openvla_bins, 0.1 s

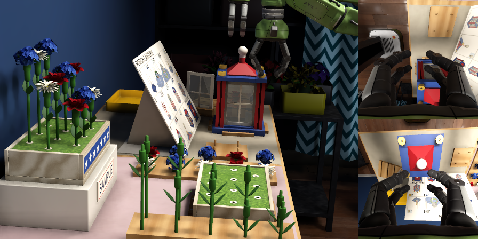R 182 -280 1892, -4 96 27, -10 26 -96, 39, tips 18 -28 147, 18 27 147, -18 27 147, -18 -28 147. L 257 -139 1714, -3 97 26, -99 -6 9, 30, tips 18 23 147, 18 -23 146, -18 -22 146, -18 22 146. Base. Camera 537, 3 -96 -26

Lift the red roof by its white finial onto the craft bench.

128 137 128 128 127 128 80 128 128 128 128 128 128 128 128 128 128 128 128 128 128 128 128 128 128 60 128 128 128 128 128 128 128 128 128 128 128 128 128 128 128
